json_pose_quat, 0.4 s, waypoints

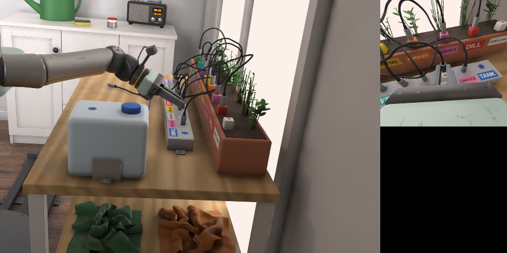R 646 -132 82, 88 -15 -46, -17 -99 -1, 13. Base. Camera 540 -1276 470, 12 92 -37, 99 -9 10
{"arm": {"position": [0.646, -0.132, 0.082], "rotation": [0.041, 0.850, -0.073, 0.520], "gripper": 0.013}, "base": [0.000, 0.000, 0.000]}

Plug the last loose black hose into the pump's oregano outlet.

{"arm": {"position": [0.647, -0.132, 0.097], "gripper": 0.000}}
